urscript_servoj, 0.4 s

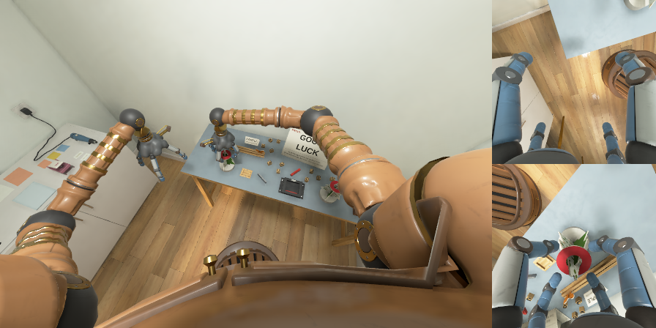R joints 20 70 -100 81 71 -78 92, 701 1 139, 0 0 -100, 89 -46 0, 83, tips 0 -51 179, 51 0 179, 0 51 179, -51 0 179. L joints 59 55 -82 101 56 -103 126, 661 323 214, 0 0 -100, 0 -100 0, 195, tips 0 110 179, 110 0 179, 0 -110 179, -110 0 179. Torso joints 527. Camera 107 -11 938, 52 -10 -84, -19 -98 0
servoj([0.3497, 1.2216, -1.7412, 1.4104, 1.2418, -1.3541, 1.6073]) # right
rq_move(147) # right
set_thumb([0.000, -0.051, 0.179]) # right
set_index([0.051, 0.000, 0.179]) # right
set_middle([0.000, 0.051, 0.179]) # right
set_ring([-0.051, 0.000, 0.179]) # right
servoj([1.0266, 0.9567, -1.4369, 1.7696, 0.9774, -1.7918, 2.2030]) # left
rq_move(0) # left
set_thumb([0.000, 0.110, 0.179]) # left
set_index([0.110, 0.000, 0.179]) # left
set_middle([0.000, -0.110, 0.179]) # left
set_ring([-0.110, 0.000, 0.179]) # left
set_torso([0.527])

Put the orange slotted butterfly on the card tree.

servoj([0.4021, 1.2852, -1.7081, 1.4953, 1.2875, -1.4136, 1.6804]) # right
rq_move(165) # right
set_thumb([0.000, -0.043, 0.179]) # right
set_index([0.043, 0.000, 0.179]) # right
set_middle([0.000, 0.043, 0.179]) # right
set_ring([-0.043, 0.000, 0.179]) # right
servoj([1.0253, 0.9584, -1.4349, 1.7717, 0.9793, -1.7946, 2.2052]) # left
set_torso([0.525])
